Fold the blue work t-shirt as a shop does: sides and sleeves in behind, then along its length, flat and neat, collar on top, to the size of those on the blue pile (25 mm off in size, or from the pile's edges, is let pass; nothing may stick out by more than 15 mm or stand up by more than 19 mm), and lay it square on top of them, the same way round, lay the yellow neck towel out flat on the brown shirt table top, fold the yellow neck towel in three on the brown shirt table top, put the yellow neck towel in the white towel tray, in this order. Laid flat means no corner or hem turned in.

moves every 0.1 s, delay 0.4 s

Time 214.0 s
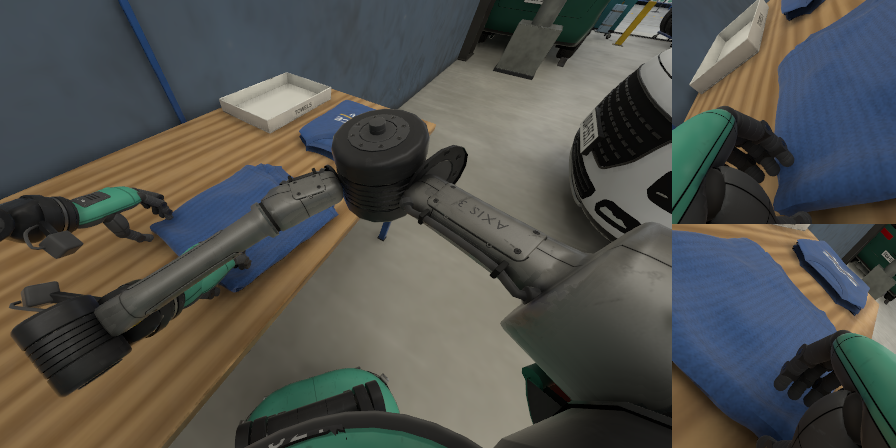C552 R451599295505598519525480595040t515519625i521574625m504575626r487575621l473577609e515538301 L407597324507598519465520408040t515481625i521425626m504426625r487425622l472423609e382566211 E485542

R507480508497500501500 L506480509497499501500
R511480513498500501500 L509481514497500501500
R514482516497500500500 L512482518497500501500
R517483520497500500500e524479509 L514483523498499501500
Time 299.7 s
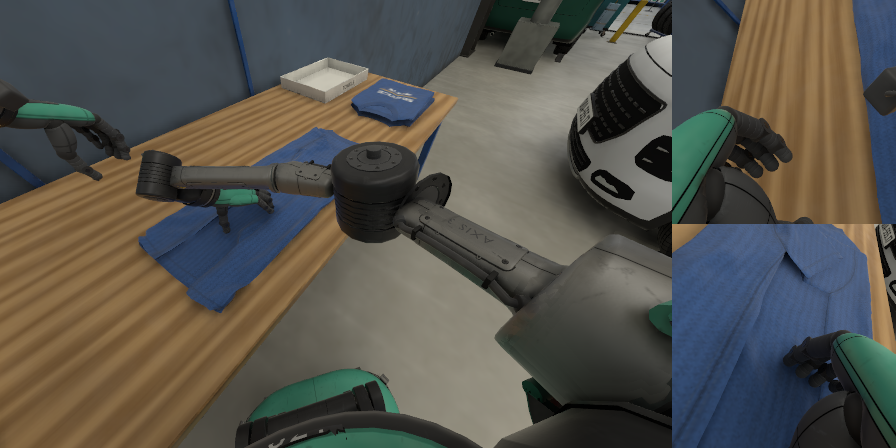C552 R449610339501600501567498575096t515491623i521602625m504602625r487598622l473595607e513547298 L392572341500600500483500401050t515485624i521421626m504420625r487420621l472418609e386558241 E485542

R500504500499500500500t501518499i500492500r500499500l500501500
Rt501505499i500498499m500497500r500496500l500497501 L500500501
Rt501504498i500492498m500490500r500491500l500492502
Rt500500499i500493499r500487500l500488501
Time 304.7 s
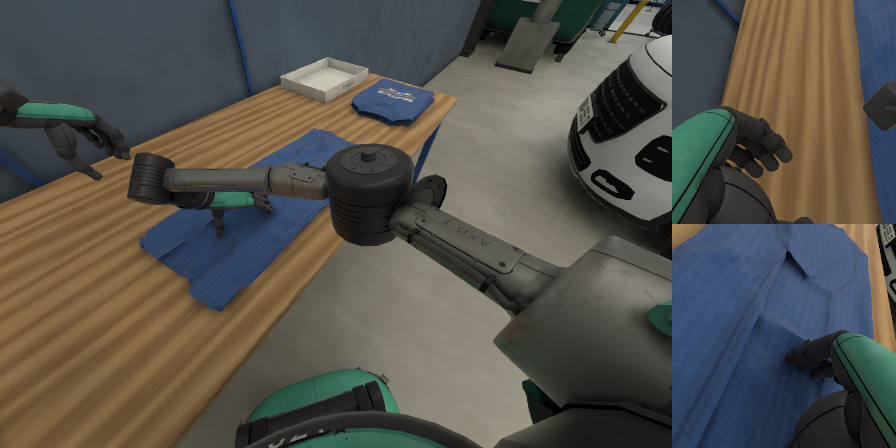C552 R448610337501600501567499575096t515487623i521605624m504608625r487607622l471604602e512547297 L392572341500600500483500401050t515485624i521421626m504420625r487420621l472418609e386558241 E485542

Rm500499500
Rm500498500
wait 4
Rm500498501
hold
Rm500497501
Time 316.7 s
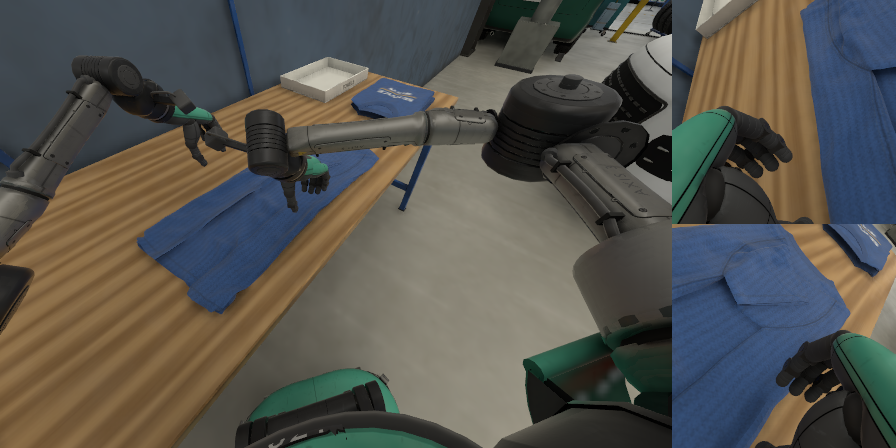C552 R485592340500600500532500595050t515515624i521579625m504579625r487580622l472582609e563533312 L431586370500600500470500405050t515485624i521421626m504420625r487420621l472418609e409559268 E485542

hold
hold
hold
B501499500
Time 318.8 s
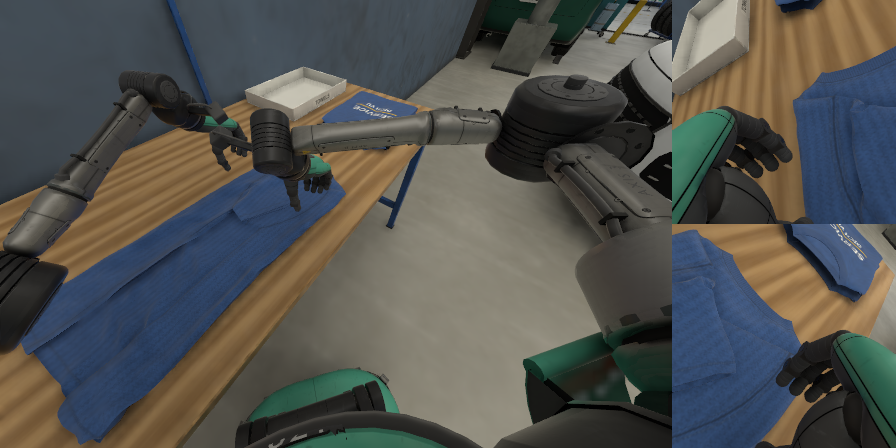C552 R486592340500600500532500595050t515515624i521579625m504579625r487580622l472582609e563533312 L438590372500600500468500405050t515485624i521421626m504420625r487420621l472418609e413561269 E485542

B523475500
B518480499
B514485499
B509491500
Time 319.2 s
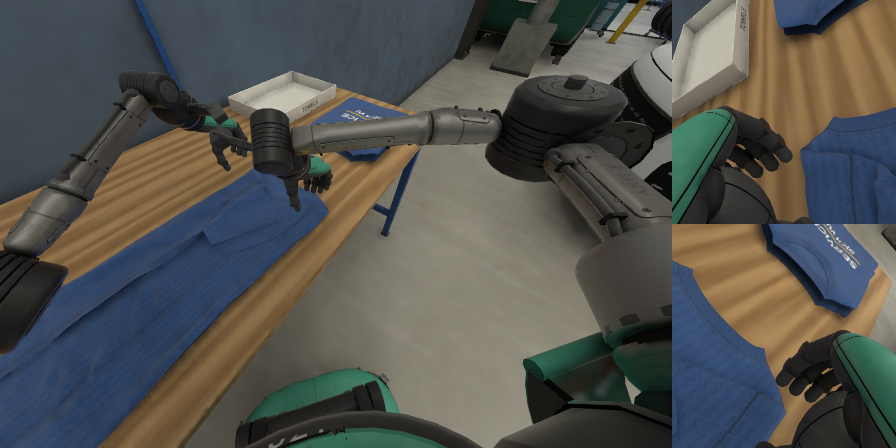C552 R486592340500600500532500595050t515515624i521579625m504579625r487580622l472582609e563533312 L438590372500600500468500405050t515485624i521421626m504420625r487420621l472418609e413561269 E485542

hold
hold
hold
hold
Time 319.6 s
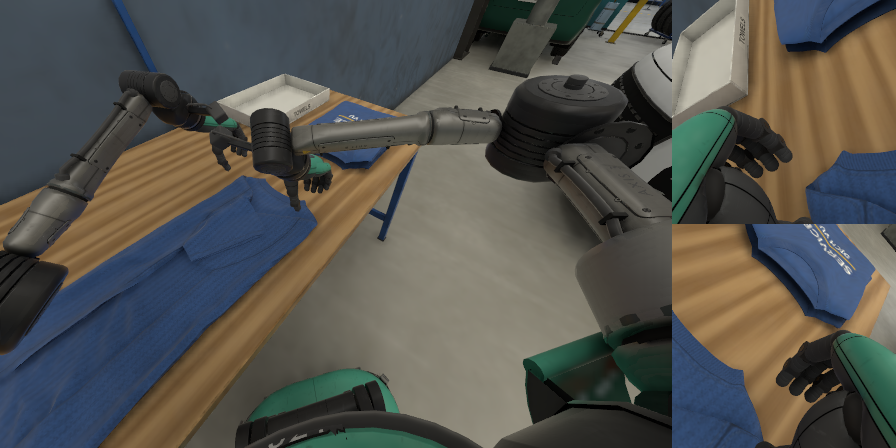C552 R486592340500600500532500595050t515515624i521579625m504579625r487580622l472582609e563533312 L438590372500600500468500405050t515485624i521421626m504420625r487420621l472418609e413561269 E485542

hold
hold
hold
hold
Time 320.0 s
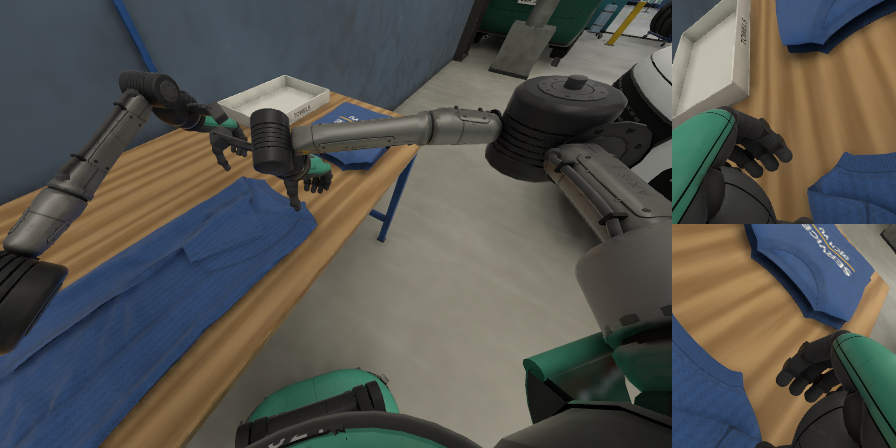C551 R486592340500600500532500595050t515515624i521579625m504579625r487580622l472582609e563533312 L439590372500600500468500405050t515485624i521421626m504420625r487420621l472418609e413561270 E485542

R502503499t500498500i500502500m500502500r500502500l500502500 L501503501t500502500i500498500m500498500r500498500l500498500
R504507500t500497500i500503500m500503500r500503500l500503500 L502508503t500503500i500497500m500497500l500497500
R505512500499500500500 L503513505499500501500r500498500
R506516500 L504516506
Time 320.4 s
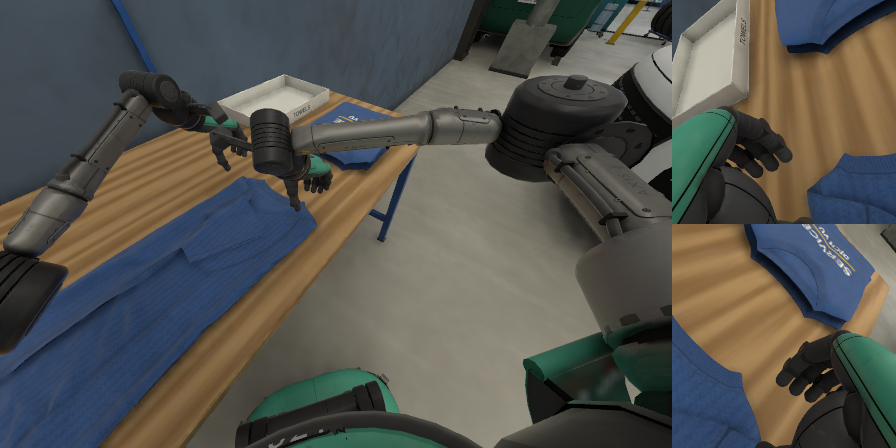C552 R486592340500600500532500595050t515515624i521579625m504579625r487580622l472582609e563533312 L438590372500600500468500405050t515485624i521421626m504420625r487420621l472418609e413561269 E485542

R506519500499499501500 L503519505499500501500t500501500
R504521500499499501500 L502521504
R502520500 L501520502
R501518500 L500518501500499500500
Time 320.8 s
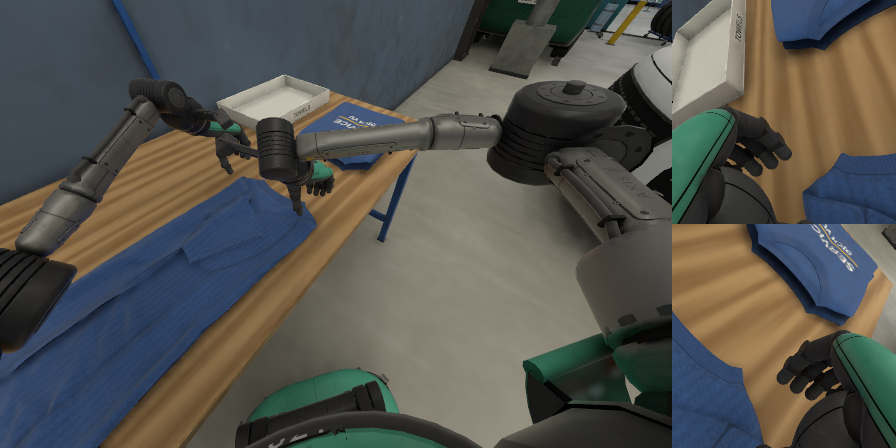C552 R488597340500600499532501595055t515512624i521582625m504582625r487583622l472585609e565535312 L440595374500600499468499405055t515488624i521418626m504418625r487418621l472415609e416561271 E485542

R500514500 L500514500
R500510500 L501510500
R500506500 L500506499
hold
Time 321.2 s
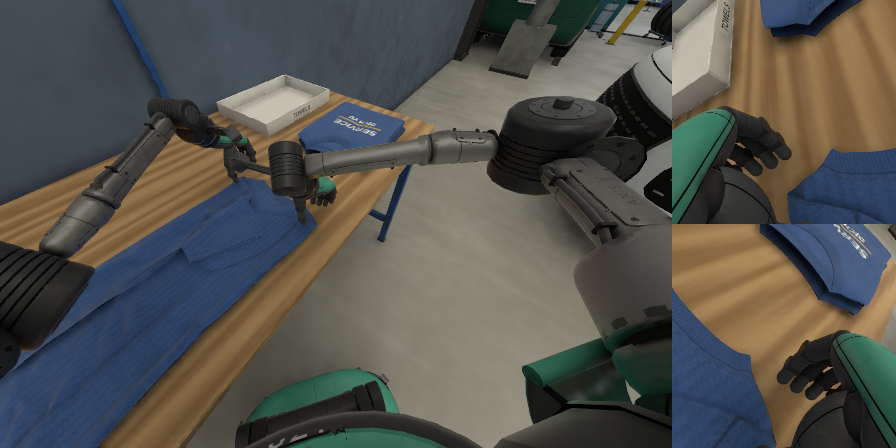C552 R489605340499600498531502595055t515512624i521582625m504582625r487583622l472585609e566539311 L440603375499600498469498405056t515488624i521418626m504418625r487418621l472415609e418563271 E485542

hold
R500499499 L500499500
R500500499 L500500500
R500504500 L501504500
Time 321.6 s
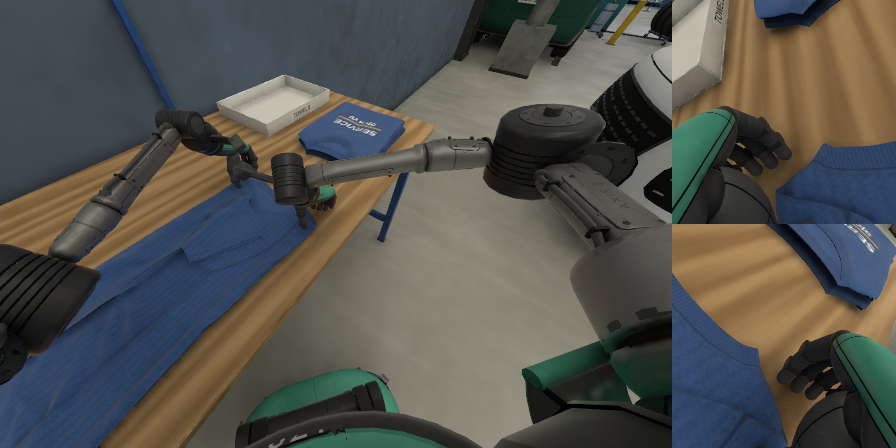C552 R489608340499600498531502595055t515512624i521582625m504582625r487583622l472585609e565540311 L440607375499600498469498405056t515488624i521418626m504418625r487418621l472415609e419564271 E485542

R500508500 L501508500
R500506500 L500506500
hold
hold
Rt501504500i500497500m500497500r500497500l500497500 Lt500497500i500502500m500503500r500503500l500502500
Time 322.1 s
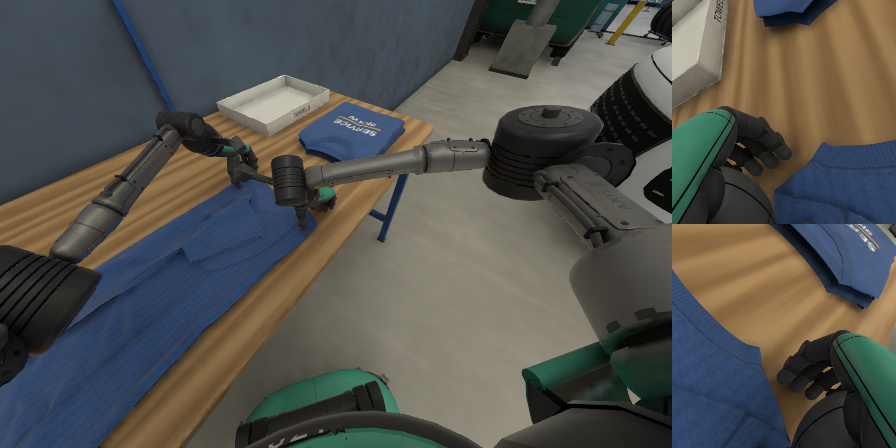C552 R489610340499600498531502595055t514512624i521582625m504582625r487583622l472585609e565541311 L440608375499600498469498405056t515489624i521418626m504418625r487418621l472415609e419565271 E485542

Rt501506500i500495500m500495500r500495500l500495500 Lt500495500i500505500m500505500r500505500l500504500
Rr500495500l500495500 Lm500505500
Ri500495500m500495500r500495500l500495500 Lt500495500i500505500m500505500r500505500l500504500
Ri500495500m500495500r500495500l500495500 Lt500495500i500506500m500505500r500505500l500504500
Rm500495500r500495500l500495500 Li500506500m500505500r500505500l500504500
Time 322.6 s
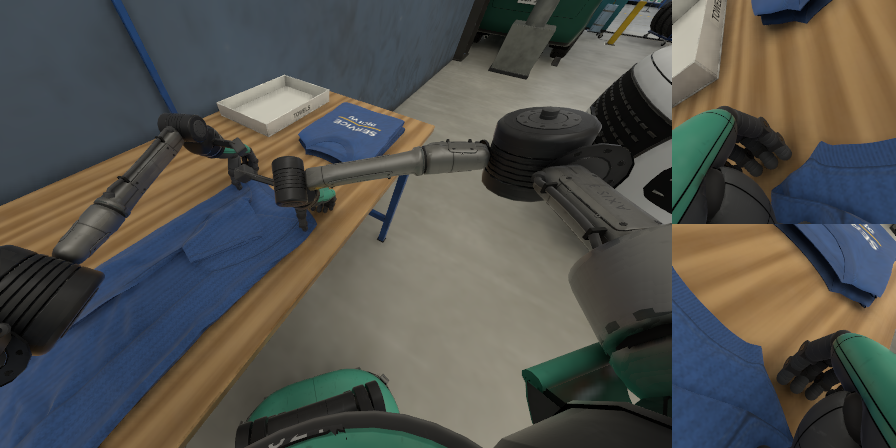C551 R489610340499600498531502595052t514512624i521580625m504580625r487580622l472582609e565541312 L440608375499600498469498405053t515488624i521420626m504420625r487420621l472417610e419565271 E485542

Rt501500500i500496500m500495500r500495500l500495500 Lt501495500i500506500m500505500r500505500l500504500
Ri500496500m500495500r500495500l500495500 Lt501495500i500506500m500505500r500505500l500504500
Ri500496500m500495500r500495500l500495500 Lt501495500i500506500m500505500r500505500l500504500
Ri500496500m500495500r500494500l500495500 Lt501494500i500506500m500505500r500504500l500504500
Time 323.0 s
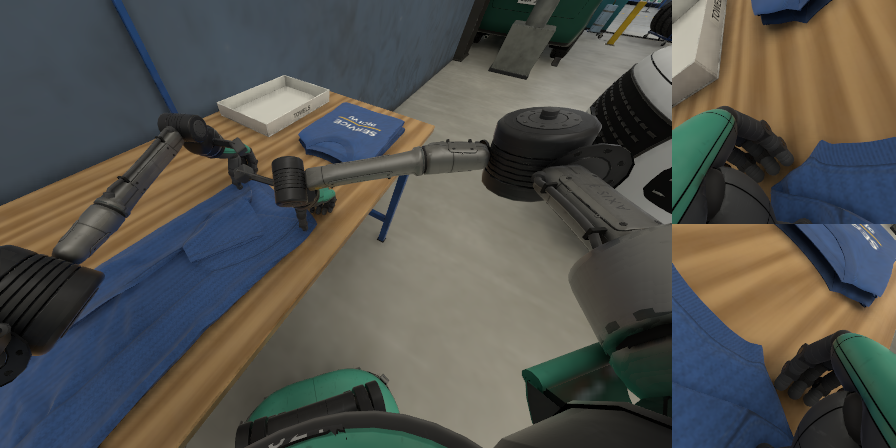C551 R489610340499600498531503595045t515514624i521574625m504573625r487574622l472576609e565541312 L440608375499600498469498405044t514486624i521427626m504426625r487426621l472422610e419565271 E485542

Ri500496500m500495500r500494500l500495500 Li500506500m500505500r500504500l500504500
Ri500496500m500495500r500494500l500495500 Lt500493500i500506500m500505500r500504500l500505500
Ri500496500m500495500r500494500l500495500 Lt500493500i500507500m500505500r500504500l500505500
Ri500496500m500495500r500494500l500495500 Lt500493500i500507500m500505500r500504500l500505500
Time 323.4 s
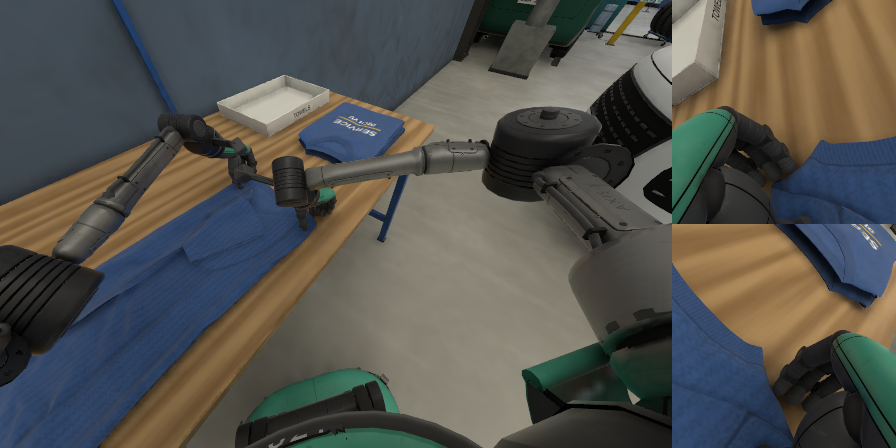C551 R489610340499600498531502595041t515513624i521569625m504567625r488568622l472570609e565541312 L440608375499600498469498405035t515484625i521434626m504432625r487432621l472427610e419565271 E485542

Ri500495500m500495500r500494500l500495500 Lt500492500i500507500m500505500r500504500l500506500
Ri500495500m500495500r500494500l500495500 Lt501491499i500507499m500505500r500504500l500506500
Ri500495500m500495500r500494500l501494500 Lt501490499i500507499m500505500r500504500l500506500
Ri500495500m500495500r500494500l501494500 Lt501491499i500507499m500505500r500505500l500506500
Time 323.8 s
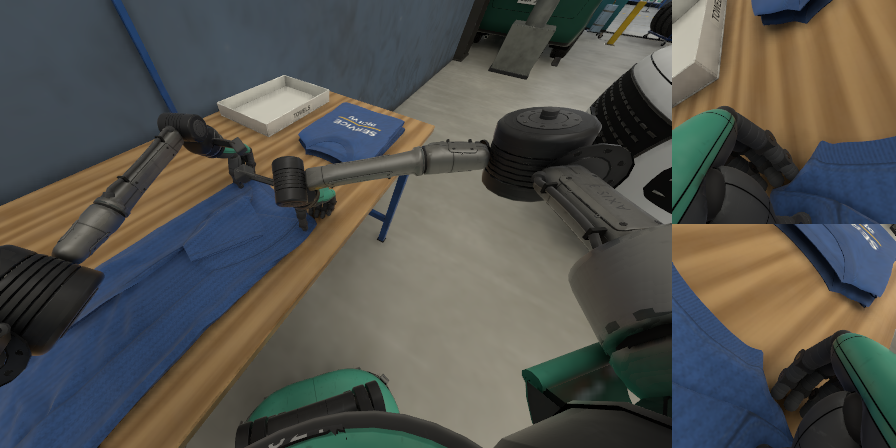C551 R489610340499600498531502595035t515513624i521564625m504561625r487560622l472563609e565541312 L440608375499600498469498405025t514480625i521442626m504439625r488437621l472433610e419565271 E485542

Ri500495500m500495500r500494500l500494500 Lt500492500m500506500r500505500l500506500
Ri500494500m500495500r500494499l500495500 Lt500498500i500504499m500506500r500505500l501506500
Ri500494500m500495500l500495500 Lm500506499r500505500l501506500
Ri500494500m500495500l500496500 Lt501495499i500499500r500505500l500507500
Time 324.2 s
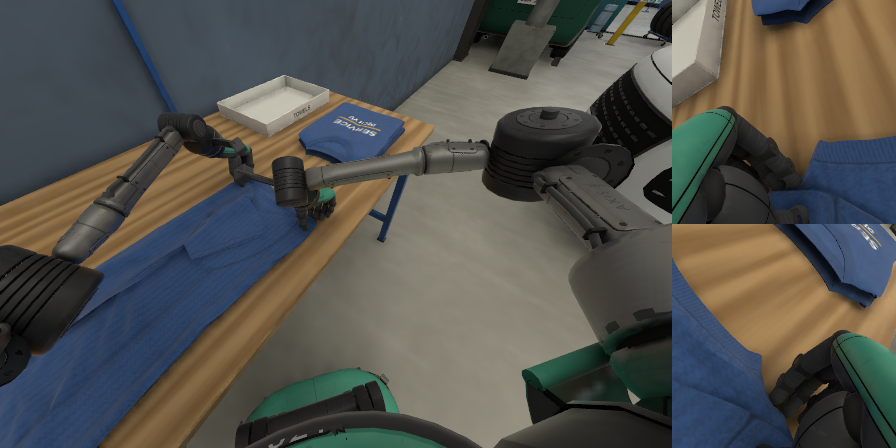C551 R489610340499600498531502595029t515513624i521559626m504555625r487553622l472556609e565541312 L440608375499600498469498405012t515474625i521449625m504444626r487442621l472440610e419565271 E485542

Ri500493499m500496500r500499500 L499504500t502477494i499507497m500505497r500506500
Rt501514500i500494498m500498499 Lt504462486i498515493m501508495r500505500
Rt502532494i499486494m501493496 Lt506454477i497520489m501511494
Rt504547485i498481490m501489493
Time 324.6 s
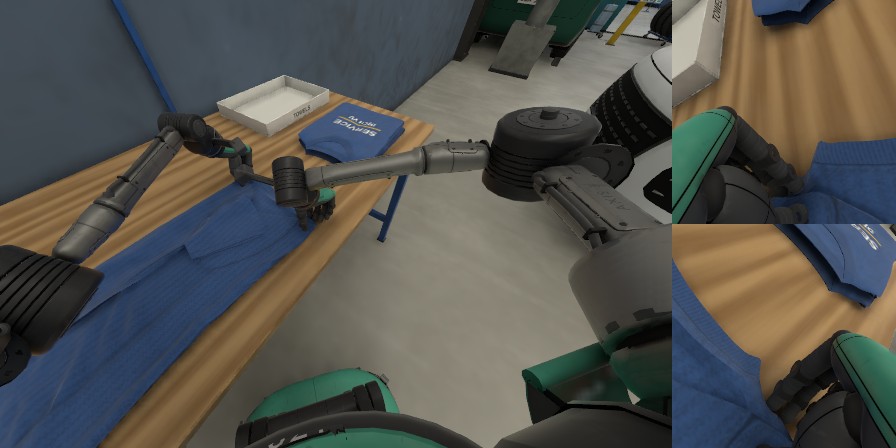C551 R489610340499600498531502595024t515512624i521553626m504549626r487547621l472550610e565541312 L440608375499600498469498405008t514474625i521453625m504450626r487448622l472448610e419565271 E485542

Rt505546481i498482490m501489494 Lt506456477i497522488m500511495
Lm500512494
Rt504540482i497481489 Lt506456477
Rt504541481 Lt506456476m498513493
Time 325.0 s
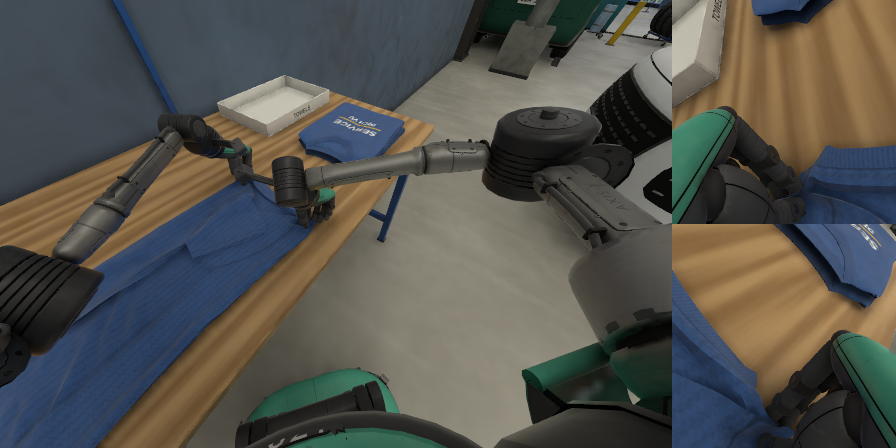C551 R489610340499600498531502595001t516527623i520542622m505544623r487547621l472549609e565541312 L440608375499600498469498405000t514467624i521454624m505451625r487453622l472451610e419565271 E485542

Rt504541480 Lm500513493
R500503500 L499502501
R500498499501500499500 L498497500501500499500t507456476
R499492497503500498500 L497491498503500499500
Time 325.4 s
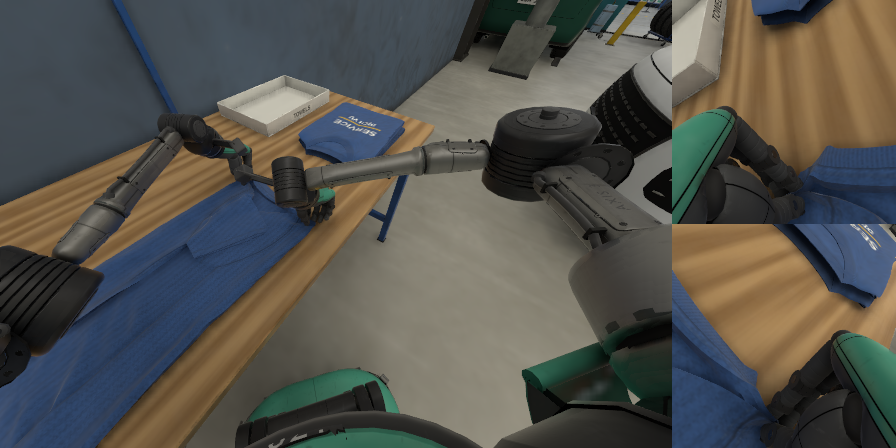C551 R489610340499600498531502595000t516530623i521544623m504543624r487547621l472549609e565541312 L440608375499600498469498405000t514467624i521454624m505451625r487453622l472451610e419565271 E485542

R497484493507500498500 L495484494507500498500t507456476m502513493
R494477489510500497500t504540480 L493478490509500497500
R491475484512500496500 L490475484512500496500
R487475480514500495500e473477503 L487475480514500495500t506455476
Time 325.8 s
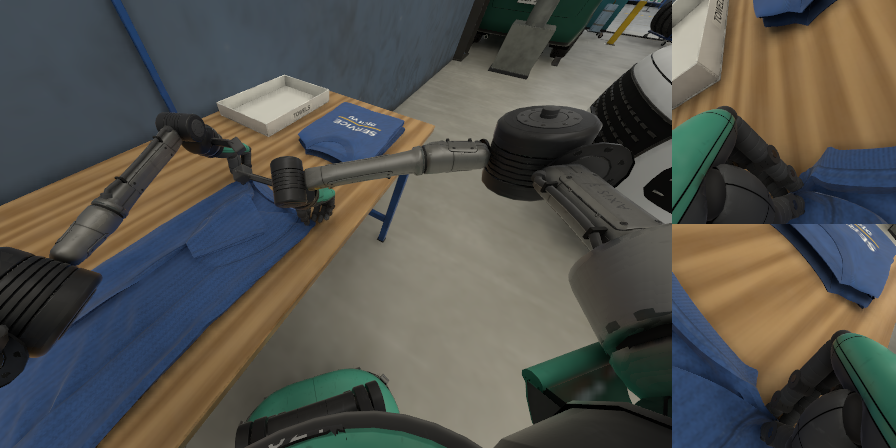C552 R489608339500600500531500595000t517531623i521545624m504543624r487547621l472549609e564540311 L440606374500600500469500405000t515466624i521453624m503452625r487453622l472451610e418565269 E485542

R485476477514500495500e464468501 L485477477514500494500
R484476476514500495500e459466497 L484477476514500494500
R485477476513500495500e459467493 L485476476513501495500
R486478476511501496500e459468489 L485477477512501496500
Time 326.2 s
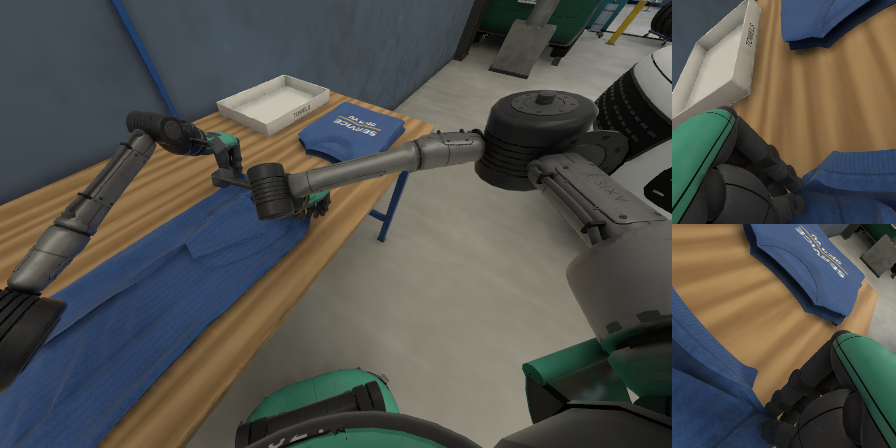C552 R485598334505598517530482594000t516532623i521546624m504544624r487547621l472549609e557534313 L436596369505598517470518406000t515466624i521453625m503452626r487453622l472451610e407571258 E485542

R485478477510501496500e460469485 L485478478511500496500e480499468
R485479477510500496500e461471482 L485479477510500496500
R484479476511500496500e462475480 L484480477510500496500
R484481476510500496500e463477476 L484482476510500496500
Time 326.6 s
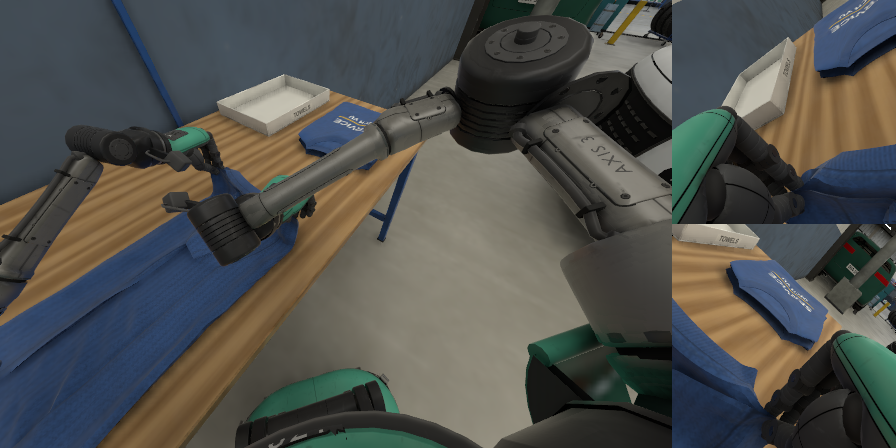C552 R479588325511593536529462588000t516532623i521546624m504544624r487547621l472549609e540519310 L430586360512592536471538412000t515466625i521452625m503452626r487453622l472451610e397575243 E485542

R485483477509500497500e465475472 L484483478509500497500
R487487479508500497500e469477471 L486487479508500497500
R489489483506500497500e475484475 L489489484506500498500
R492493488504500498500e483491482 L492494488504500499500
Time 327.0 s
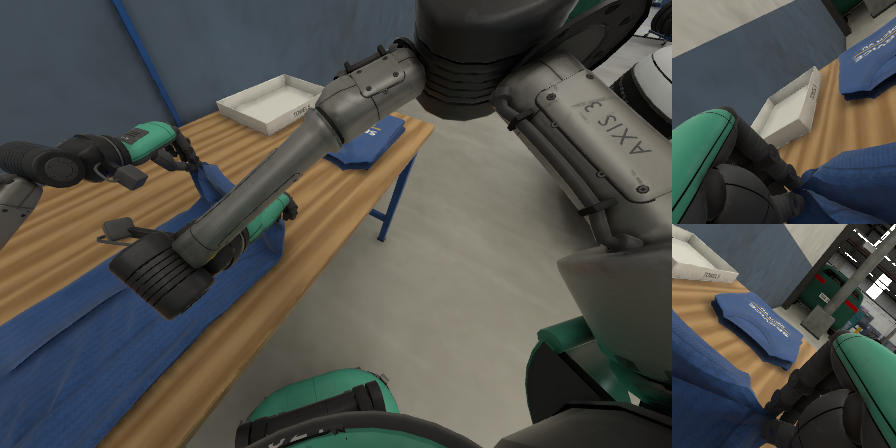C552 R472578315516585550526447581000t516532623i521546624m504544624r487547621l472549609e524508301 L423577350516585550474553419000t515465625i521452625m503452626r487453622l472451610e389574229 E485542

R496497494e493494491 L496496495
L499500499
hold
hold
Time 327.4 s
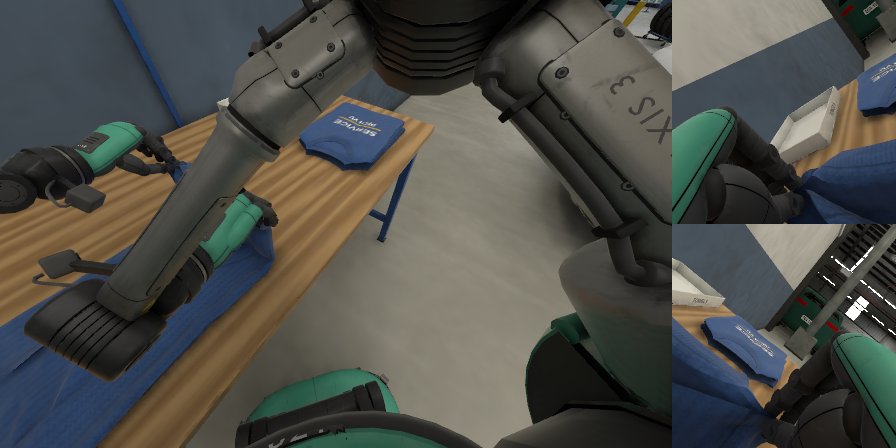C551 R468574309519579558524439575000t516532623i521546624m504544624r487547621l472549609e513501291 L418572344519579558475561425000t515465625i521452625m503452626r487453622l472451610e386571219 E485542

hold
hold
hold
hold
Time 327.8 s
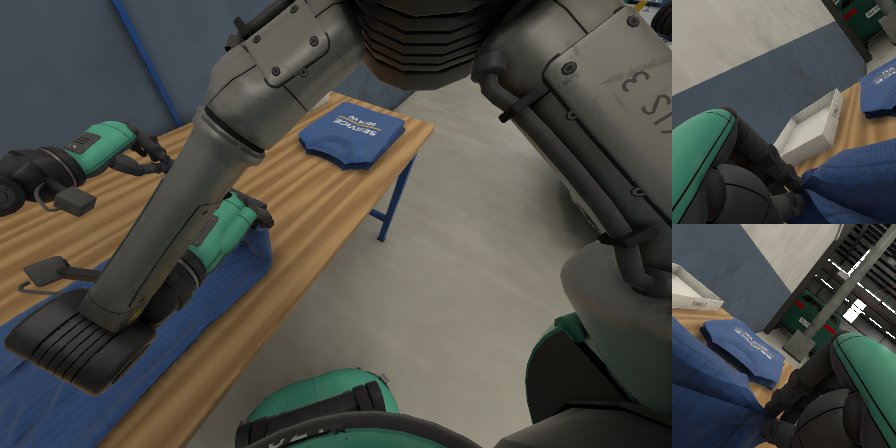C552 R467574308519579558524439575000t516532623i521546624m504544624r487547621l472549609e513500290 L418572343519579558475561425000t515465625i521452625m503452626r487453622l472451610e385571218 E485542

hold
B497503500
B492509500
B486516500
R498498496 B480522500
B476527500
B472531499
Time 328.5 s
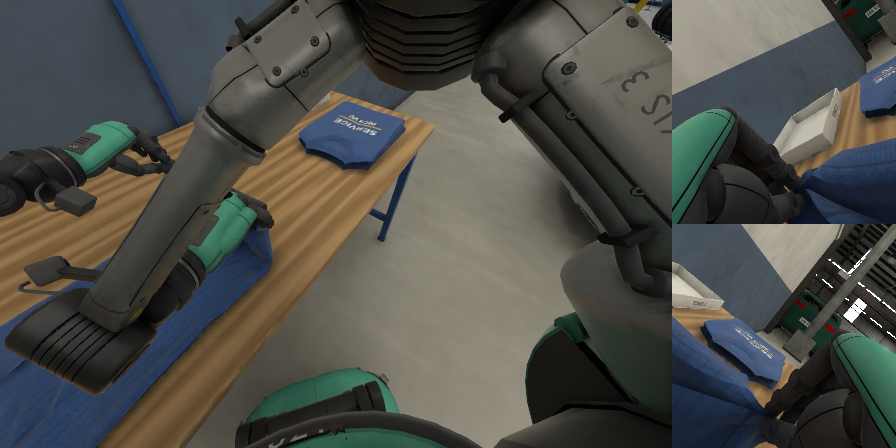C552 R467574308519579558524439575000t516532623i521546624m504544624r487547621l472549609e512500289 L418572343519579558475561425000t515465625i521452625m503452626r487453622l472451610e384570217 E485542

B470533499
B468535500
B468535500
B469535500
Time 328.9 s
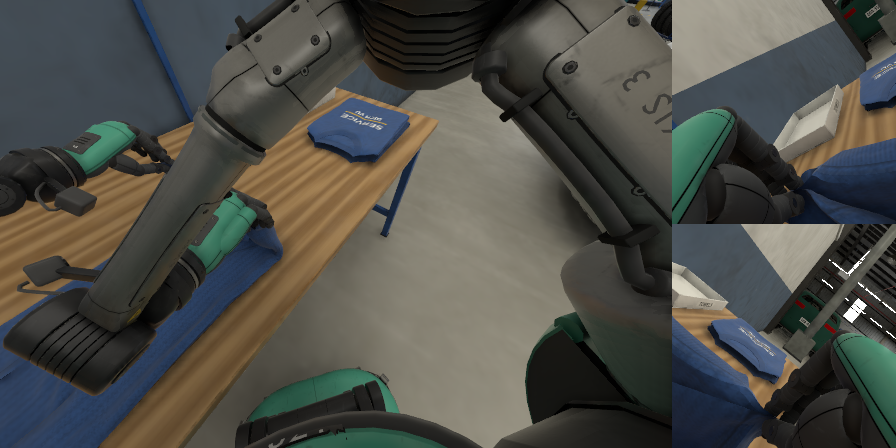C552 R467573308519579558524439575000t516532623i521546624m504544624r487547621l472549609e513500290 L418572343519579558475561425000t515465625i521452625m503452626r487453622l472451610e385571218 E485542

B471533500
B474529500
B478524500
B482519500
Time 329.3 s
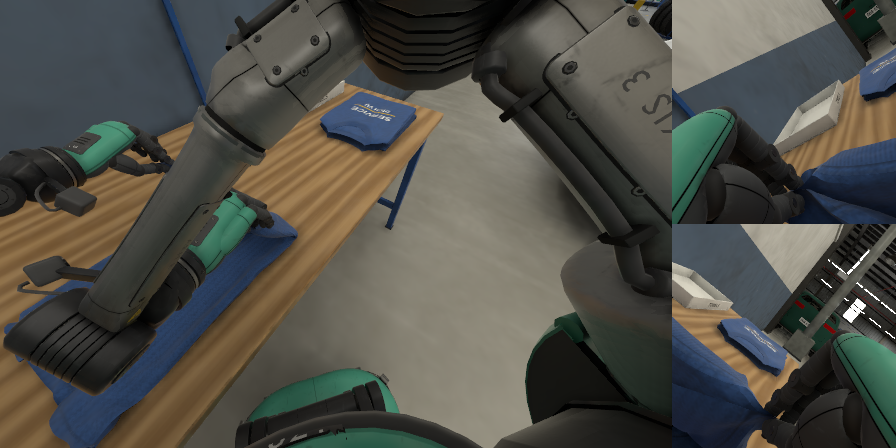C551 R467573308519579559524438575000t516532623i521546624m504544624r487547621l472549609e513500290 L418572343519579558475561425000t515465625i521452625m503452626r487453622l472451610e385571218 E485542

B488514500
B494507500
hold
L501501502500500500500
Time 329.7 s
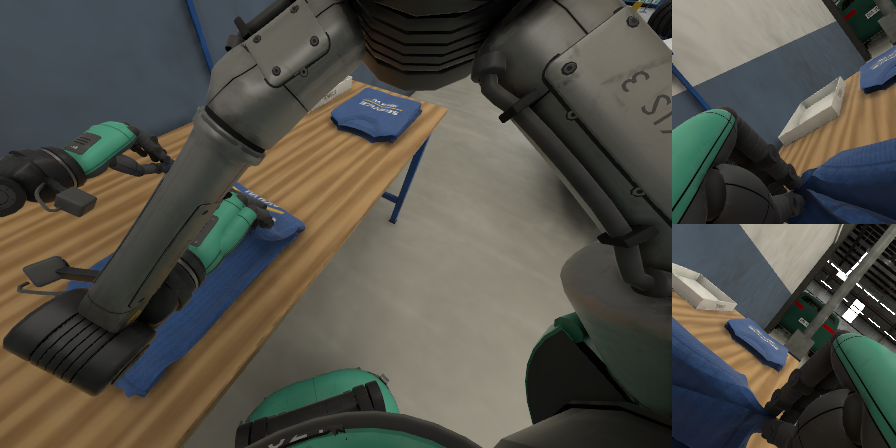C551 R467573308519579559524438575000t516532623i521546624m504544624r487547621l472549609e513500290 L418572343519579558475561425000t515465625i521452625m503452626r487453622l472451610e385571218 E485542

hold
L500499499
hold
hold
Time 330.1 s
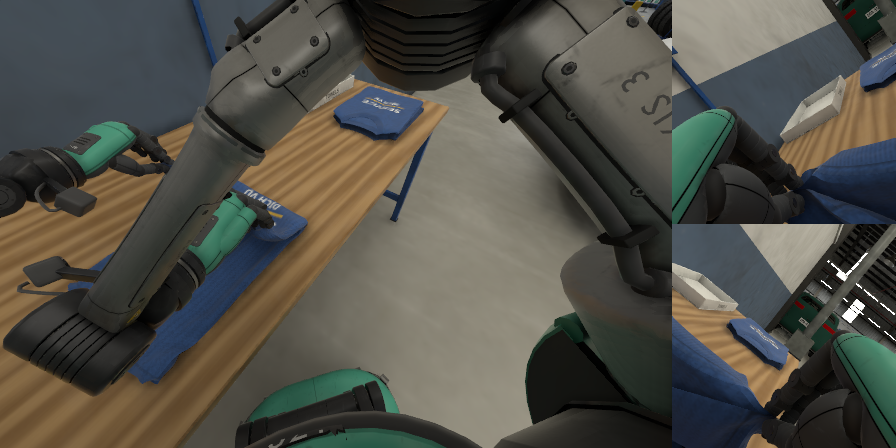C552 R467574308519579558524439575000t516532623i521546624m504544624r487547621l472549609e513500290 L418572343519579558475561425000t515465625i521452625m503452626r487453622l472451610e385570217 E485542

hold
hold
hold
hold
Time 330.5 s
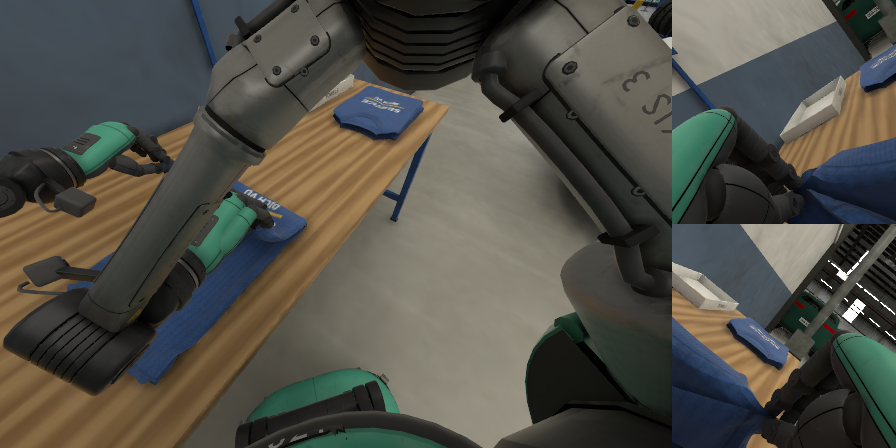C552 R467573308519579558524439575000t516532623i521546624m504544624r487547621l472549609e513500290 L418572343519579559476562425000t515465625i521452625m503452626r487453622l472451610e385571218 E485542

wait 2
B498502500
B493508500
B487515500
B481522500
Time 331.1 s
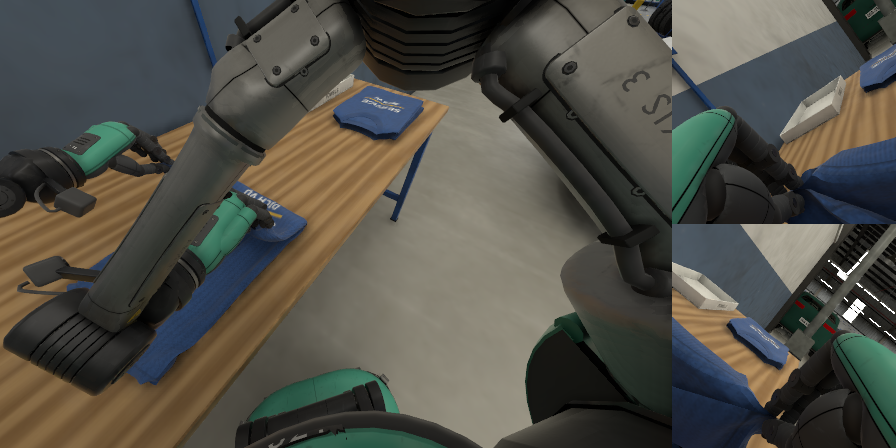C552 R467573308519579558524439575000t516532623i521546624m504544624r487547621l472549609e513500290 L418572343519579559476562425000t515465625i521452625m503452626r487453622l472451610e385571218 E485542

B476527500
B472532500
B470534500
B470534500
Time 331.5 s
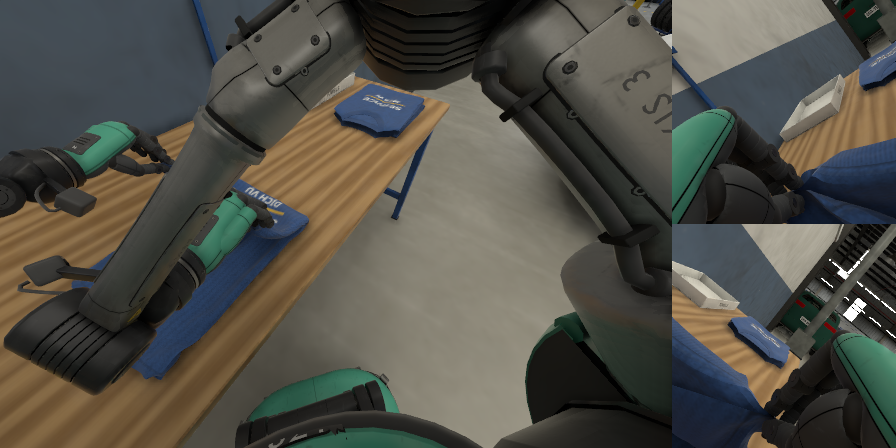C552 R467574308519579558524439575000t516532623i521546624m504544624r487547621l472549609e511500288 L418572343519579558475561425000t515465625i521452625m503452626r487453622l472451610e384570215 E485542

B472532500
B475528500
B479523500
B484517500
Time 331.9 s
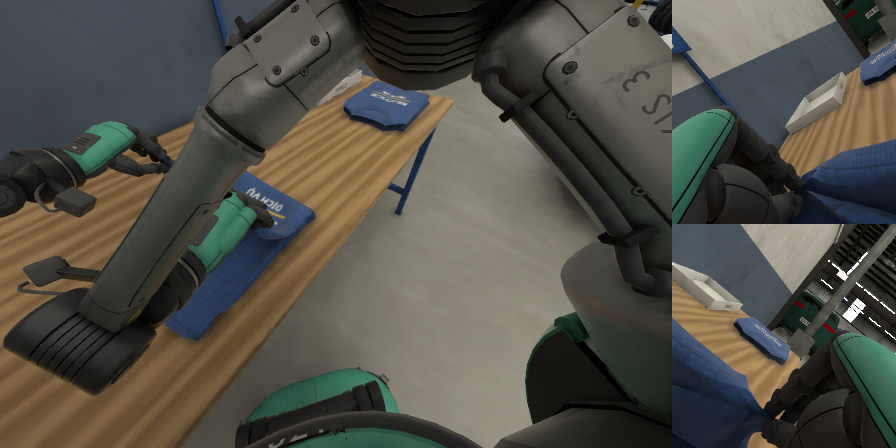C552 R467573308519579558524439575000t516532623i521546624m504544624r487547621l472549609e511500288 L418572343519579559476562425000t515465625i521452625m503452626r487453622l472451610e384571216 E485542

B491511500
hold
hold
hold
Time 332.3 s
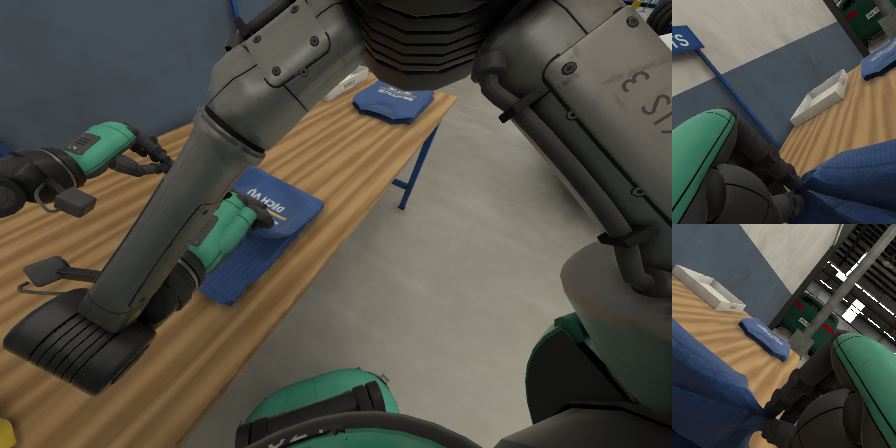C551 R467573308519579559524438575000t516532623i521546624m504544624r487547621l472549609e512500290 L418572343519579559476562425000t515465625i521452625m503452626r487453622l472451610e385571217 E485542

hold
hold
hold
hold
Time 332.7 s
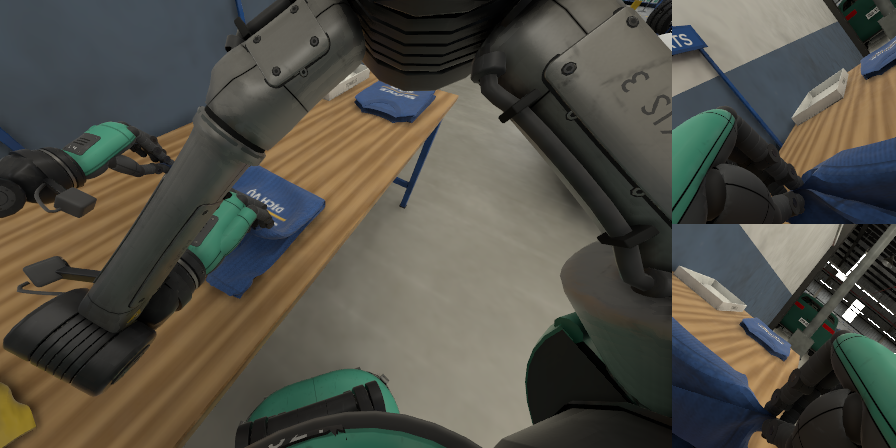C552 R467574308519579558524439575000t516532623i521546624m504544624r487547621l472549609e513500290 L418572343519579558476561425000t515465625i521452625m503452626r487453622l472451610e385571217 E485542

hold
hold
hold
hold
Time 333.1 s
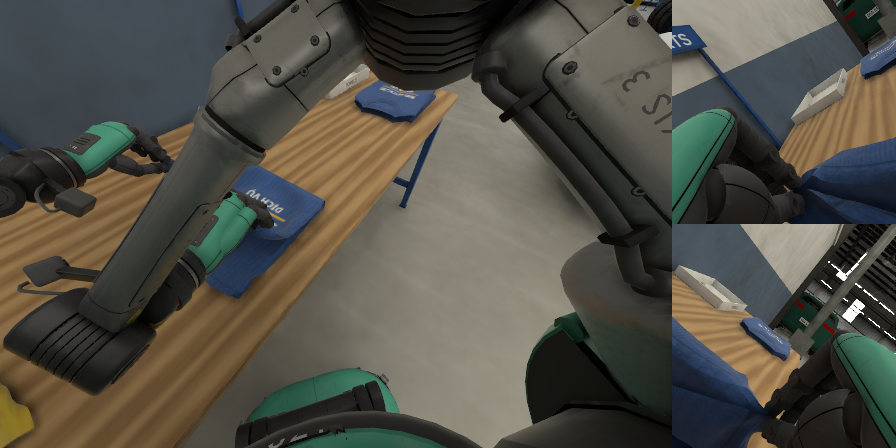C552 R467573308519579558524439575000t516532623i521546624m504544624r487547621l472549609e513500290 L418572343519579559476562425000t515465625i521452625m503452626r487453622l472451610e385571218 E485542

hold
hold
hold
hold
hold
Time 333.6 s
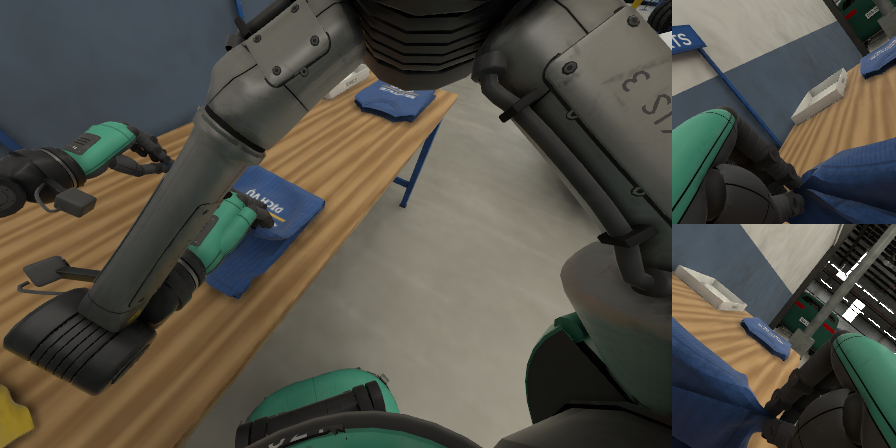C552 R467574308519579558524439575000t516533623i521546624m504544624r487547621l472549609e513500290 L418572343519579559476562425000t515465625i521452625m503452626r487453622l472451610e385571217 E485542

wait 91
R498502497499499500500 L498502497499500500500
R495505494498499501500 L495504493498500501500
R493508490497498501500e497509503 L492508490497500501500
R491511487496497501500e496514505 L491511488496500501500
R490514486495497502500e496517506 L489514486494500502500
R489516486494497502500e495518505 L488515485494500502500
R489518486493496502500e495520505 L489519486494500502500
R489518487494496502500e497520505 L490519487494500502500
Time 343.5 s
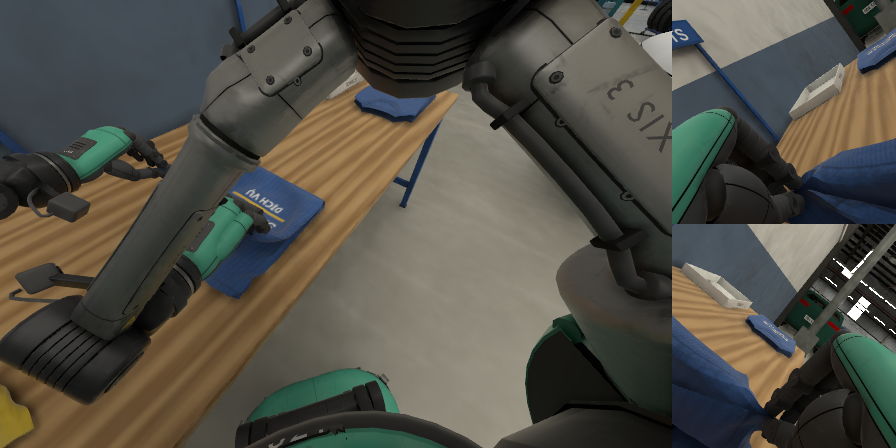C552 R465576305517581556523441578000t516533623i521546624m504544624r487547621l472549609e511504291 L415575340518581556475559423000t515465625i521452625m503452626r487453622l472451610e383568214 E485542

R490520487494496502500e497523506 L490520487493500502500
R491521487494496501500e497523505 L490520487493500502500
R491520488494497501500e498522504 L490520488494500502500
R491521488494497501500e498526504 L490521487495500502500
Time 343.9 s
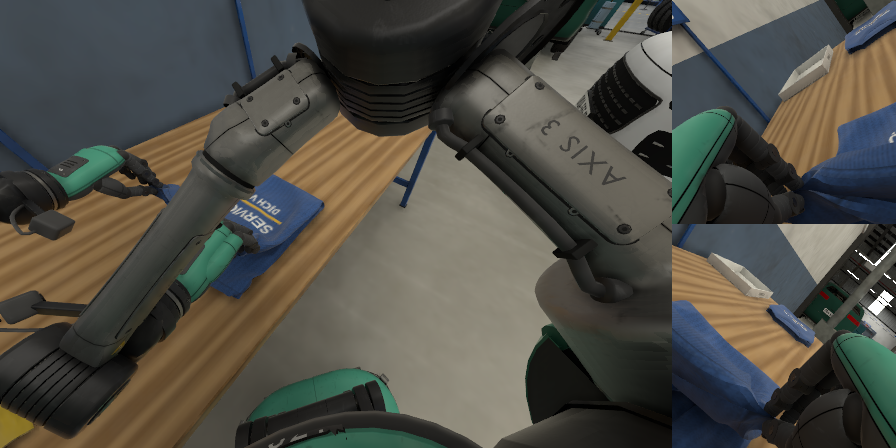C552 R460584299512586549521449584000t516533623i521546624m504544624r487547621l472549609e509512293 L411582333516586549473551418000t515465625i521452625m503452626r487453622l472451610e381564208 E485542

R491521487494497502500e498527503 L491521488495500502500
R491520488494497502500e498526502 L491521488494500502500
R492518490494498501500e499524501 L492519489494500502500
R494517491495498501500e501524501 L493517490494500502500
